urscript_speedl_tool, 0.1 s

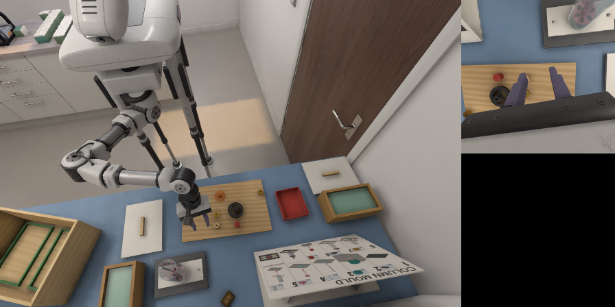R -155 795 209, 11 92 -37, -95 0 -30, 40. Base. Camera 932, -5 83 55, 100 5 0

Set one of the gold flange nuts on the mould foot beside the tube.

speedl(in_tool([-0.140, -0.128, 0.071, 0.26, 0.10, -0.64]), a=5)
rq_move(163)
set_base([0.000, 0.000, 0.00])
